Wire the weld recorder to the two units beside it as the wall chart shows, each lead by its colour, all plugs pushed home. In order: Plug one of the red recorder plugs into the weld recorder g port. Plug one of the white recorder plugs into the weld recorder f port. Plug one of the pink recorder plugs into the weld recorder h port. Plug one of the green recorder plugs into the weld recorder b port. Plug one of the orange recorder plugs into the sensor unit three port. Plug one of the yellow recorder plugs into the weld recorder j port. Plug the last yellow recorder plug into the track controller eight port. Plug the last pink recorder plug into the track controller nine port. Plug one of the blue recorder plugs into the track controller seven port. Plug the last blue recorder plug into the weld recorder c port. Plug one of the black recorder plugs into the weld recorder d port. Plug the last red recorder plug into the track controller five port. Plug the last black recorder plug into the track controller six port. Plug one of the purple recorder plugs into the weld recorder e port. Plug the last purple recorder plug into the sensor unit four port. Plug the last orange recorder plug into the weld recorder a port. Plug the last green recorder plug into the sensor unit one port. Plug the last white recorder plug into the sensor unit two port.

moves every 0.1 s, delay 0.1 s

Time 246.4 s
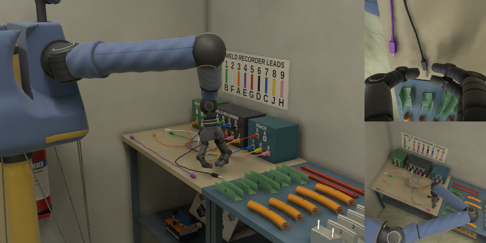C515 R530672705509598481584502554024t500476659i515522660m485522660e515539626

R497503500500490499500
R496507500500483500500
R495510500501479500500
R495511500501482499500e497506492
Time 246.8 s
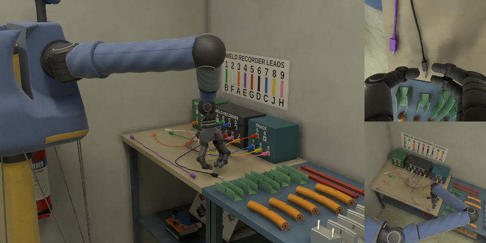C515 R530674705512598483577502564024t500476659i515522660m485522660e515540625

R496509500500488499500
R498510501
R498512500t500504500i500496500m500496500
R499507500t500505500i500495500m500495500
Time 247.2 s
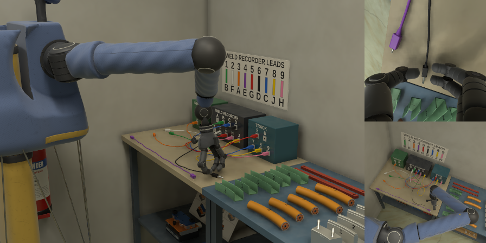C515 R529679705515598485563502578024t500476659i515522660m485522660e515542624

hold
Rt500503500i500495500m500495500
Rt500503500i500495500m500495500
R498499501t500503500i500495500m500495500
